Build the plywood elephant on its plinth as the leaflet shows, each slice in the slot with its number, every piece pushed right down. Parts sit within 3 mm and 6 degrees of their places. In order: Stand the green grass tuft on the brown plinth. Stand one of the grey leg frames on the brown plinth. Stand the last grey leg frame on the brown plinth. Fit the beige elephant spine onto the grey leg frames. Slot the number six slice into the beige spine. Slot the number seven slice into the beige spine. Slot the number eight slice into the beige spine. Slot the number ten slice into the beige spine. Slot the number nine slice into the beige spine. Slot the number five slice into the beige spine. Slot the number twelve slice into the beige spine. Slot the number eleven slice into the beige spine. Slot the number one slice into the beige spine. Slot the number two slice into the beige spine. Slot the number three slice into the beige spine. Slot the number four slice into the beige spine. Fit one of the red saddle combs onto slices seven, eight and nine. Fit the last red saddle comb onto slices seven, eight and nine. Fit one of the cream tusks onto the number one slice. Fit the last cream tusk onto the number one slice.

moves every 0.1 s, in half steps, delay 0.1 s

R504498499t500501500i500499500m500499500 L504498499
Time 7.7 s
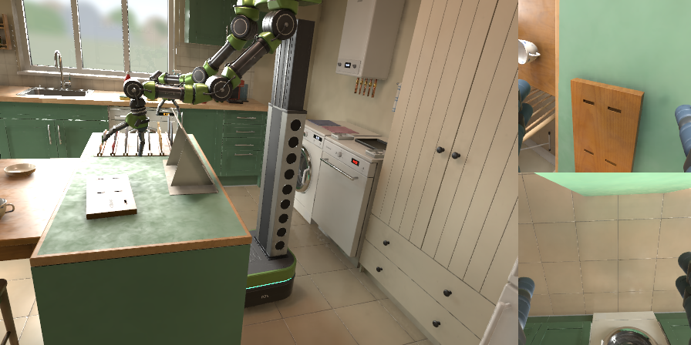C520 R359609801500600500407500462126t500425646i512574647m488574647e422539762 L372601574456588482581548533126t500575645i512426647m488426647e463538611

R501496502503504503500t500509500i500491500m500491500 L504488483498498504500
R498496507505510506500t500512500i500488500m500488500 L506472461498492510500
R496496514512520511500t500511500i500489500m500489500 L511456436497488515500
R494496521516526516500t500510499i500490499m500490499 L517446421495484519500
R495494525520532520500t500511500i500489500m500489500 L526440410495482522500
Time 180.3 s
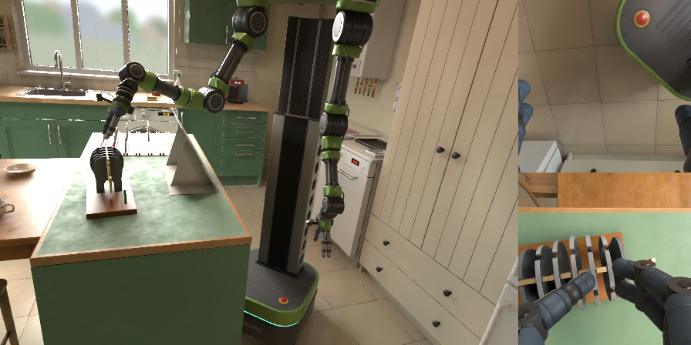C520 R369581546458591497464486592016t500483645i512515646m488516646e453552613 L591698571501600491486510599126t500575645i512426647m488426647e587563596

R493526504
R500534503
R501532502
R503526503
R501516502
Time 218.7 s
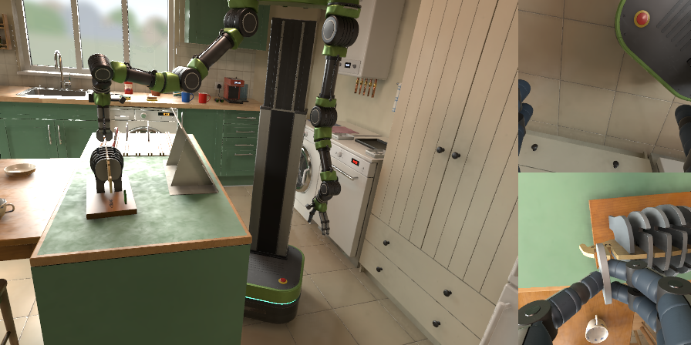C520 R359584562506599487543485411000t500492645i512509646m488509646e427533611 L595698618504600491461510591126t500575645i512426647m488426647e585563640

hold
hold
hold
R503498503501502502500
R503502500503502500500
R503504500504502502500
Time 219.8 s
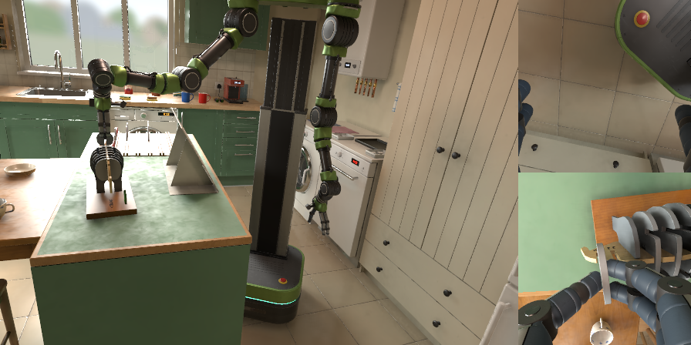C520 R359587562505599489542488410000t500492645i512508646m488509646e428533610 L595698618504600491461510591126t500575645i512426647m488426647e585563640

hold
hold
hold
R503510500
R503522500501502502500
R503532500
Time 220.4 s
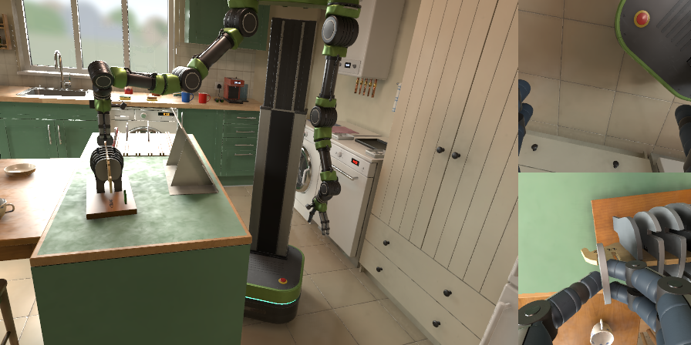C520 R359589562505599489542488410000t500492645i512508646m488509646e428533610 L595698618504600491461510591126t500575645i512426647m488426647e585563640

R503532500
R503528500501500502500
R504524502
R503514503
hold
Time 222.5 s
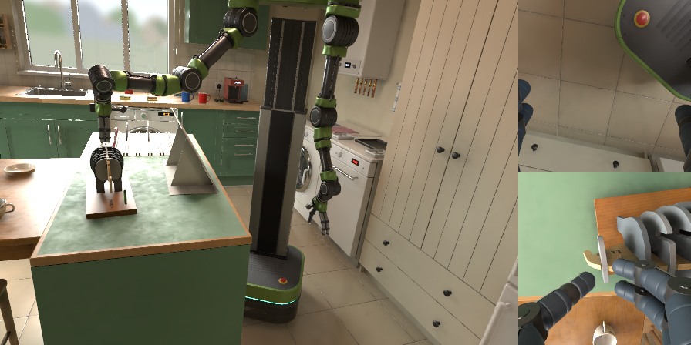C520 R359591563504599490541490409016t500483646i512516646m488516647e428533611 L595698618504600491461510591126t500575645i512426647m488426647e585563640

R500502521
R500514513
R502524506
R501526502
R501520502
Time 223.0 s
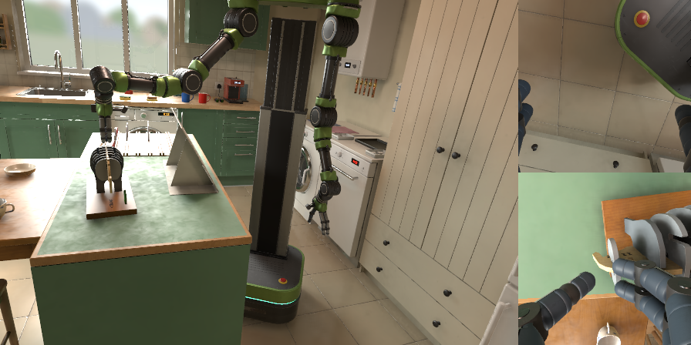C520 R358594566504599491541490409016t500483646i512516646m488516647e428534612 L595698618504600491461510591126t500575645i512426647m488426647e585563640

R501512502
hold
R503500503
hold
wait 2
R503474503498502501500
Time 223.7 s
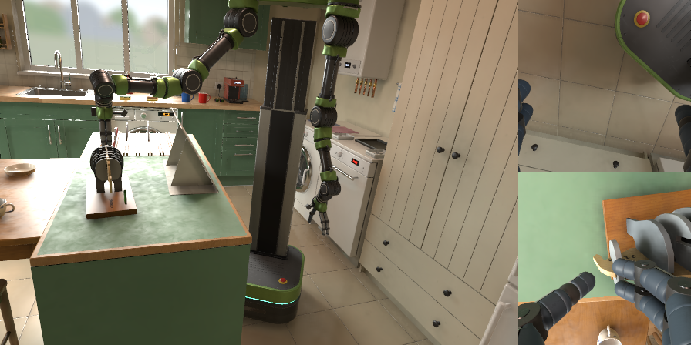C520 R358596566504599491541490409016t500483646i512516646m488516647e428534612 L595698618504600491461510591126t500575645i512426647m488426647e585563640

R502452509497504503500
R498442520495512507500
R497450534491520511500
R495466546487528516500
R492480553485532520500
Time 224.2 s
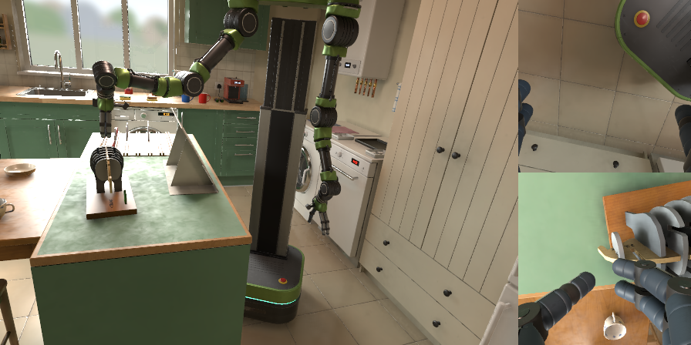C520 R357586571495599485531487406016t500483646i512516646m488516647e430539617 L595698618504600491461510591126t500575645i512426647m488426647e585563640

R492490559484536521500
R492494559482536523500
R492494559482538523500
R490494560482538523500
R490494560482538523500
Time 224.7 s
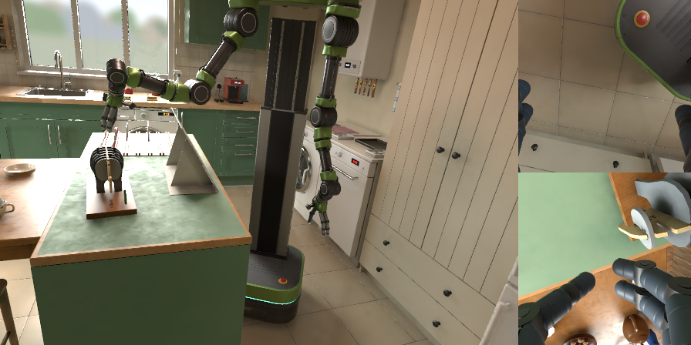C520 R354585582476594477510479403016t500483646i512516646m488516647e437548627 L595698618504600491461510591126t500575645i512426647m488426647e585563640

R490496560481538521500
R492496559481538521500
R491496557481540521500
R491496557483540520500
R491496557483540520500
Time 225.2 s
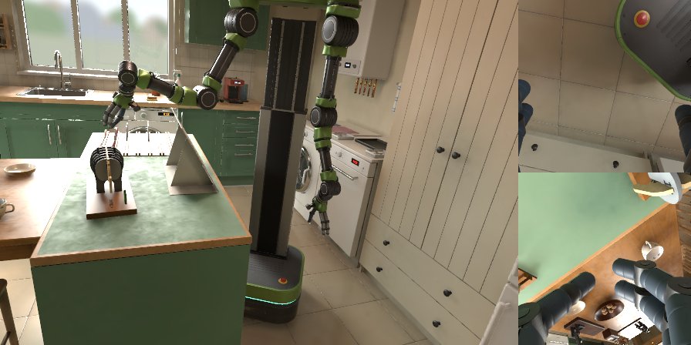C520 R351584594455586475486465407016t500483646i512516646m488516647e445554636 L595698618504600491461510591126t500575645i512426647m488426647e585563640

R491494557483538520500
R491494557481538521500
R491494557481540521500
R491496557483540520500
R491496557483540520500
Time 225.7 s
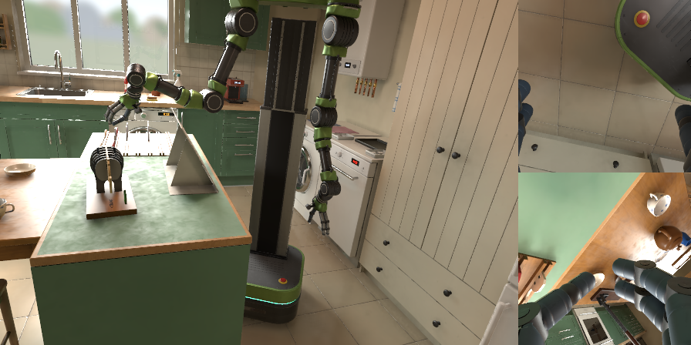C520 R349583606436575480467450420016t500483646i512516646m488516647e451558642 L595698618504600491461510591126t500575645i512426647m488426647e585563640

R489496556483540520500
R489496556481540521500
R489496556480540520500
R491496555481538518500
R491496557481540518500
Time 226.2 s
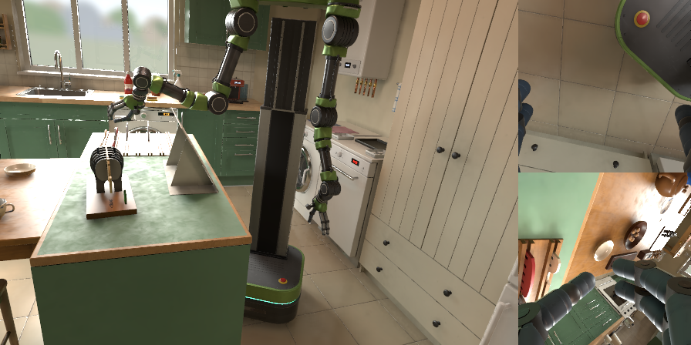C520 R346583618422562491455435439016t500483646i512516646m488516647e456560647 L595698618504600491461510591126t500575645i512426647m488426647e585563640

R491494555481540518500
R489496556481540518500
R488496554481540518500
R488496554481540518500
R490496553480540520500
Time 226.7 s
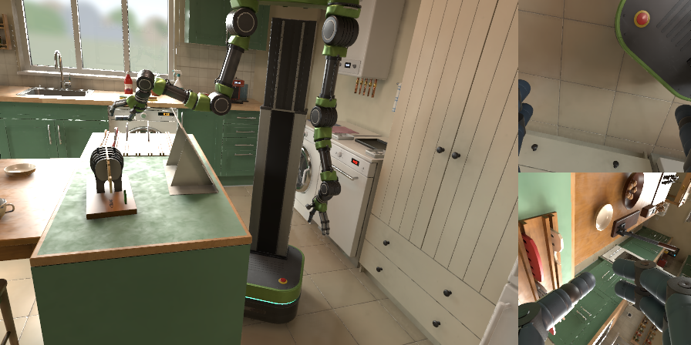C520 R343582630415551508450422463016t500483646i512516646m488516647e459561650 L595698618504600491461510591126t500575645i512426647m488426647e585563640

R490496553480540520500
R490494553479538518500
R488494554480540517500
R488496554480540517500
R487498553480540517500
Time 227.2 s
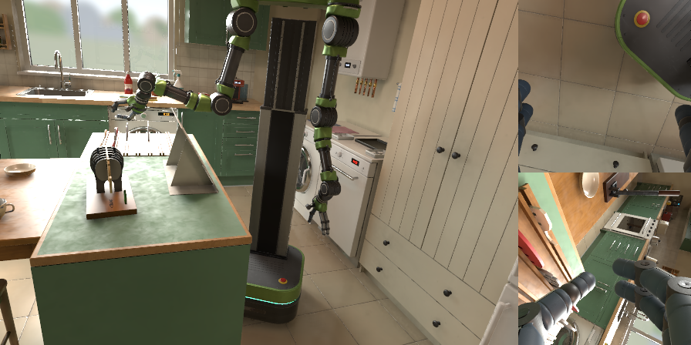C520 R340581641413543526454412490016t500483646i512516646m488516647e460561651 L595698618504600491461510591126t500575645i512426647m488426647e585563640

R487500553480540517500
R487500553479538518500
R487504553479538518500
R488504554479538518500
R487506553480540517500
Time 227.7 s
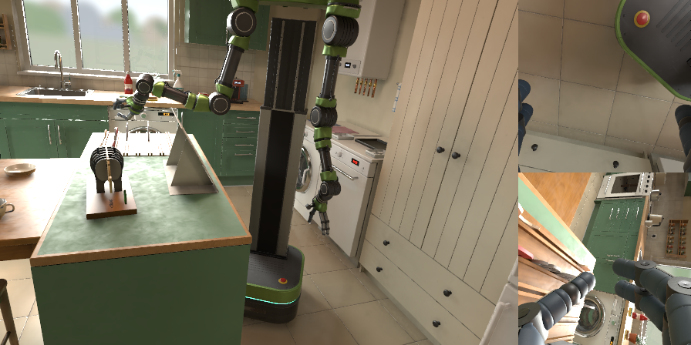C520 R337582653418537544466407516016t500483646i512516646m488516647e458561652 L595698618504600491461510591126t500575645i512426647m488426647e585563640

R487508553479540515500
R487510553479540515500
R487512553477538516500
R487514553479538518500
R488516552477538516500
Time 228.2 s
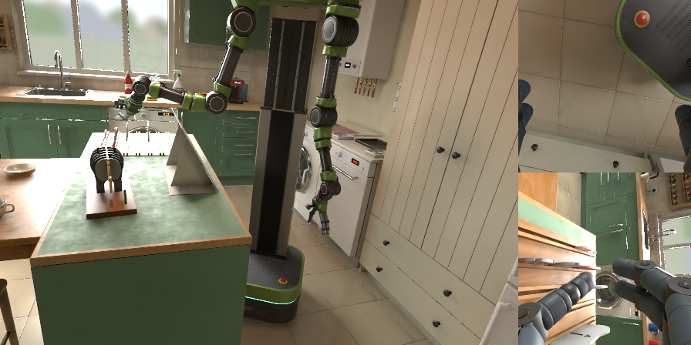C520 R334584664430537561485409538016t500483646i512516646m488516647e454560653 L595698618504600491461510591126t500575645i512426647m488426647e585563640

R487516553477540516500
R487516553477540516500
R487516553477538516500
R487514553477538516500
R487514553477538516500
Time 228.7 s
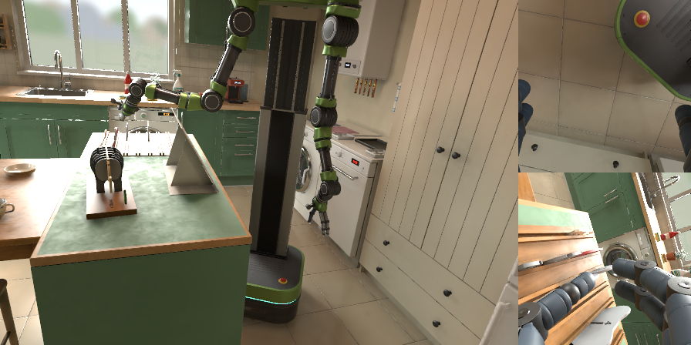C520 R331588675445540573509416553016t500483646i512516646m488516647e449558654 L595698618504600491461510591126t500575645i512426647m488426647e585563640

R487516553477538516500
R485514554476538518500
R487514553476538518500
R487514556476538518500
R488514554476536518500
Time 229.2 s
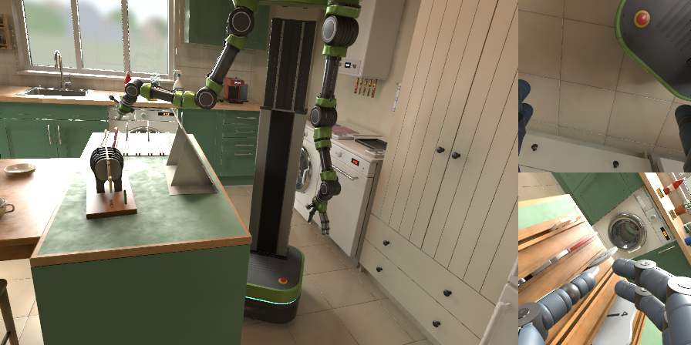C520 R328592687461547579535429560016t500483646i512516646m488516647e442556656 L595698618504600491461510591126t500575645i512426647m488426647e585563640

R487514556476536518500
R487514553476536518500
R487514553476538518500
R488514554476538518500
R487514556476536518500
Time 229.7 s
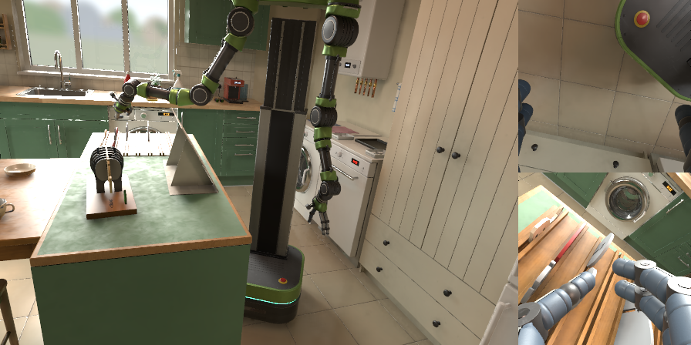C520 R325596698476557578560445558016t500483646i512516646m488516647e435552660 L595698618504600491461510591126t500575645i512426647m488426647e585563640

R487514556476536518500
R485514554474536519500
R488514554474536519500
R488512554474536519500
R488512554474534519500
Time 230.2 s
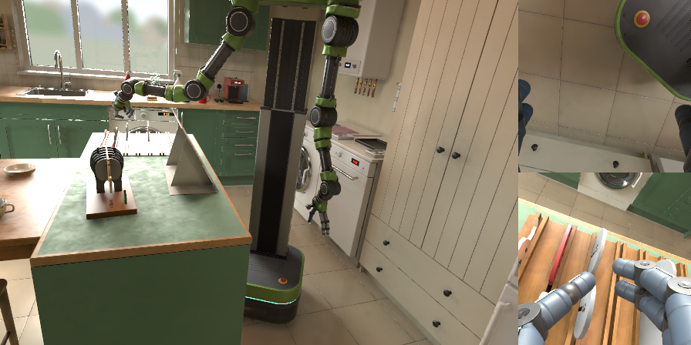C520 R322599709488569571581465547016t500483646i512516646m488516647e428548665 L595698618504600491461510591126t500575645i512426647m488426647e585563640

R487514556474534519500
R488514554474534519500
R490518553476532518500
R492522546480528517500
R494532534485522513500
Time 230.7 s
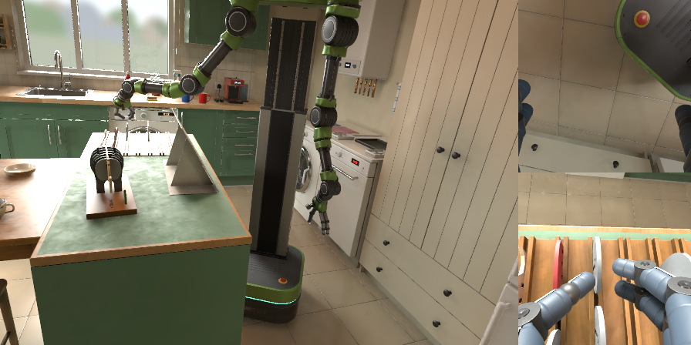C520 R319603720494580560594483531016t500483646i512516646m488516647e422543672 L595698618504600491461510591126t500575645i512426647m488426647e585563640

R498538523489514509500
R499528511494508505500
hold
hold
hold
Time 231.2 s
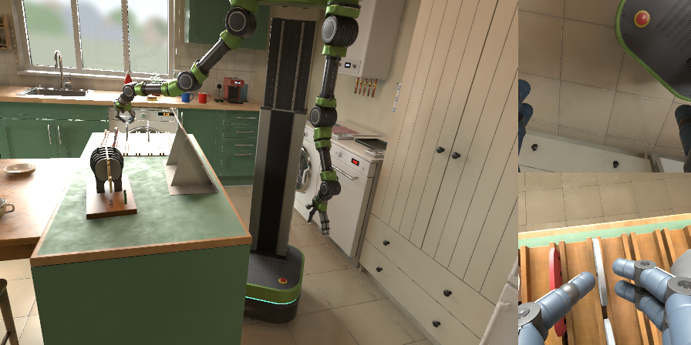C520 R319609723495582556596489525016t500483646i512516646m488516647e419540674 L595698618504600491461510591126t500575645i512426647m488426647e585563640

hold
R502500499
R500506497
R500520497
R500534497
R502542499
R502540499
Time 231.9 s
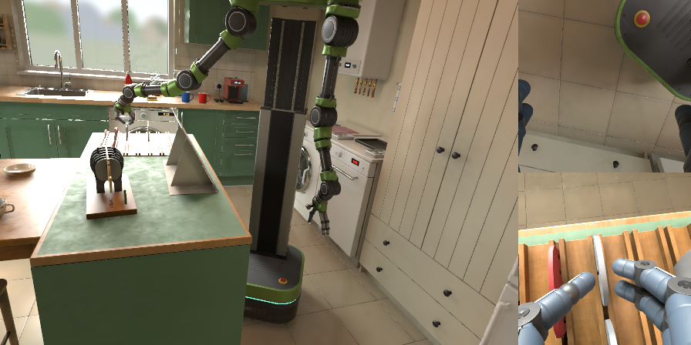C520 R318613723495582557596488525016t500483646i512516646m488516647e417538674 L595698618504600491461510591126t500575645i512426647m488426647e585563640

R503524500
R504512499
hold
hold
hold
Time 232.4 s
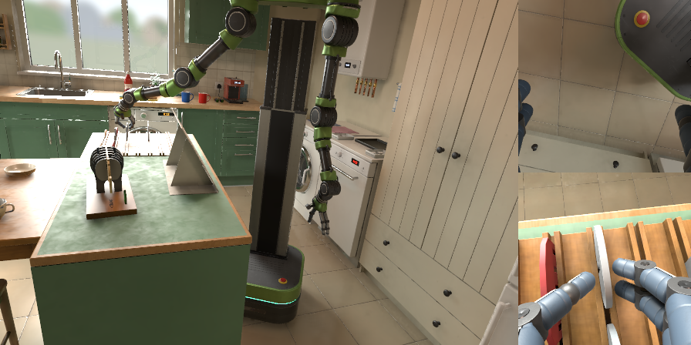C520 R318617723495582557596489525016t500483646i512516646m488516647e415536675 L595698618504600491461510591126t500575645i512426647m488426647e585563640

hold
Rt500505500i500496501m500494500
hold
Rt500505500i500495500m500494500
Rt500505500i500494500m500494500
Rt500505500i500494500m500494500
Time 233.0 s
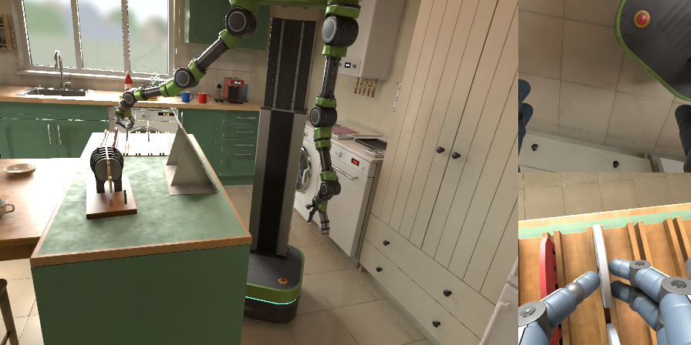C520 R318617723495582557596489525005t500488646i512511647m488510647e415536675 L595698618504600491461510591126t500575645i512426647m488426647e585563640

Rt500505500i500494500m500497500
Rt500505498i500496498m500495498
Rt500514493i500489495m500488494
Rt500522487i500483491m500481490
Rt500525485i500481490m500479489
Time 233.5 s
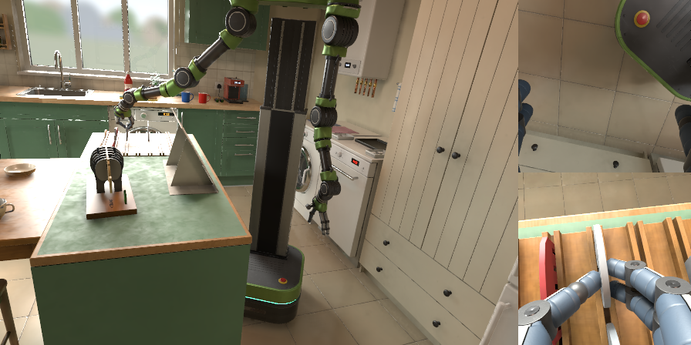C520 R318618723495582557596488525000t500491645i512508647m488508647e415536675 L595698618504600491461510591126t500575645i512426647m488426647e585563640

R501494502i500480490m500479489
R501490502
R503484500t500523487
R503478500
R503462500
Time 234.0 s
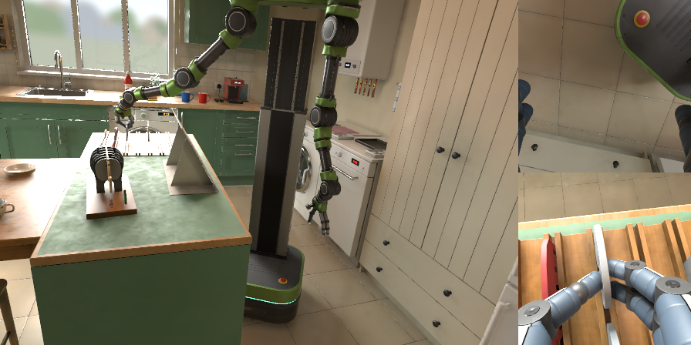C520 R318616723495582556596489525000t500491645i512508647m488508647e416537674 L595698618504600491461510591126t500575645i512426647m488426647e585563640

R503442500
R504418492500496500500
R509400477500492500500
R518400453502486499500
R526414426502478499500
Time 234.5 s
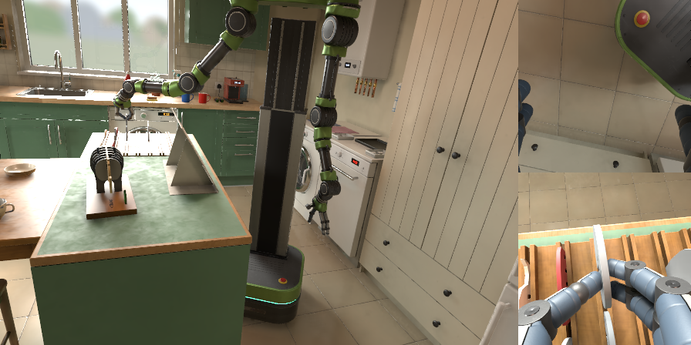C520 R319600720493582556595489529000t500491645i512508647m488508647e424544672 L595698618504600491461510591126t500575645i512426647m488426647e585563640

R536438402502472499500
R540460386500466500500
R542474376500464500500
R542480373500462500500
R542482373500462500500
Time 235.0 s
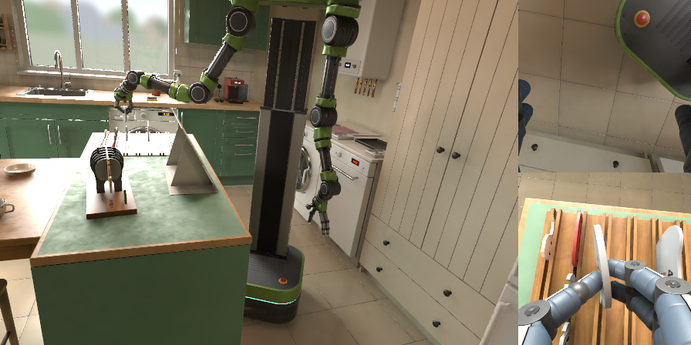C520 R326590696480582553586489550000t500491645i512508647m488508647e438554663 L595698618504600491461510591126t500575645i512426647m488426647e585563640

R542482373500462500500
R542482373500462500500
R542482373499462498500
R542480373499462498500
R541480372499462498500
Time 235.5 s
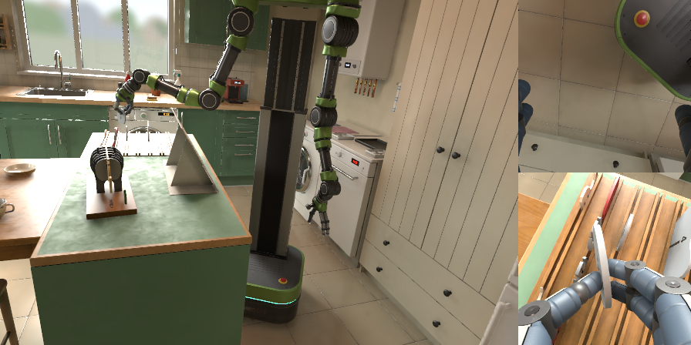C520 R334586669466582546568488572000t500491645i512508647m488508647e450559657 L595698618504600491461510591126t500575645i512426647m488426647e585563640

R541480372500462500500
R541480372500462500500
R542480373498462501500
R542480373497462500500
R541480374497462500500
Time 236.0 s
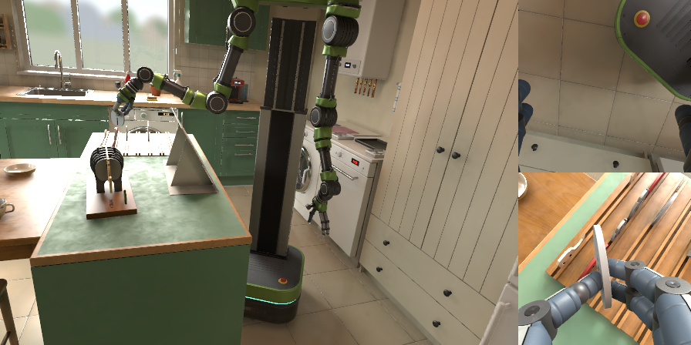C520 R342582641454582535546489588000t500491645i512508647m488508647e457561653 L595698618504600491461510591126t500575645i512426647m488426647e585563640

R541480374500462500500
R541480374500460500500
R541480374500460500500
R541480374499460498500i500479489
R541480374499462498500
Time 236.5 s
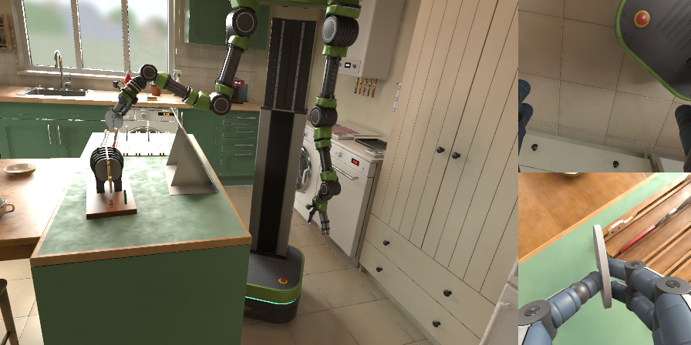C520 R350578614446582521519488597000t500491645i512508647m488508647e459561649 L595698618504600491461510591126t500575645i512426647m488426647e585563640

R541480374499462498500
R539478376498462501500
R539478376498462501500
R541480374498462501500
R539480376499462498500
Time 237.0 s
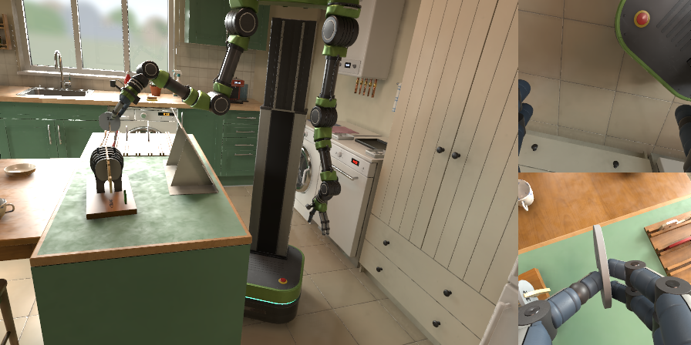C520 R358574586442582505492488599000t500491645i512508647m488508647e457559643 L595698618504600491461510591126t500575645i512426647m488426647e585563640

R541480377499460498500
R535488387499464498500
R533504402500468500500
R525522427500478500500
R517536455498484501500
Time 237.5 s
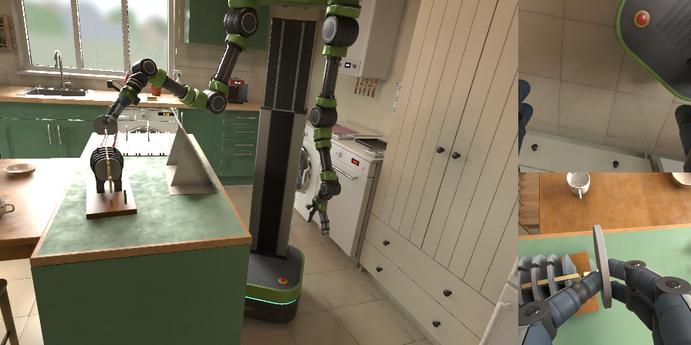C520 R365574562443582491468488594000t500491645i512508647m488508647e453557636 L595698618504600491461510591126t500575645i512426647m488426647e585563640

R509534479497492500500
R503522495
R503508500
hold
hold
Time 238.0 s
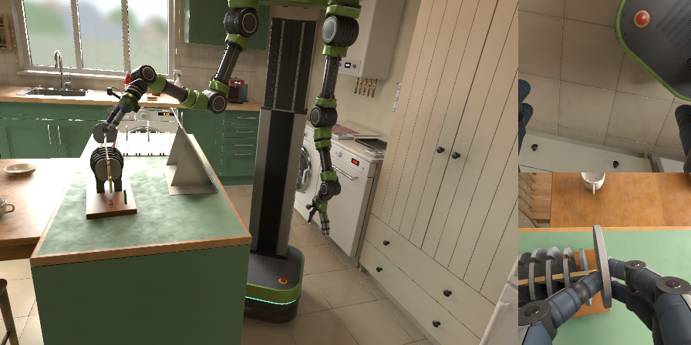C520 R366579559444582488464489593000t500491645i512508647m488508647e454557636 L595698618504600491461510591126t500575645i512426647m488426647e585563640

hold
R500500500
R500506497503498500500
R500512497
R502518499
R501514502
hold
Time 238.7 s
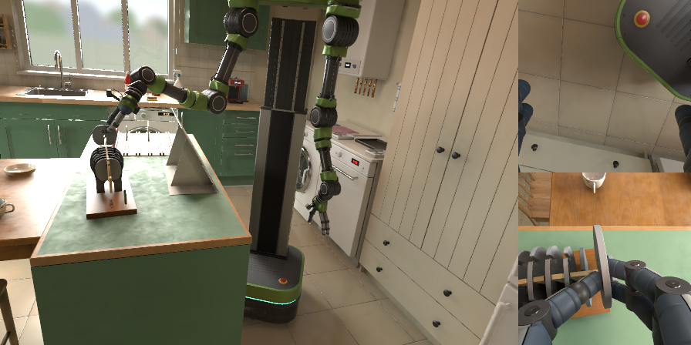C520 R366581559444582489464487592000t500491645i512508647m488508647e454557635 L595698618504600491461510591126t500575645i512426647m488426647e585563640

Rt500522488m500478489
R503498503
hold
hold
R501512502
R501526502
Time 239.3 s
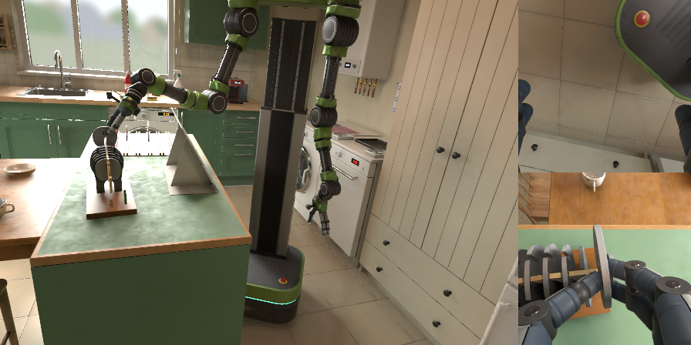C520 R366583559444582489464488592000t500491645i512508647m488508647e454557636 L595698618504600491461510591126t500575645i512426647m488426647e585563640

R503538503
R503542503
R503536503
R501532502
R501526502
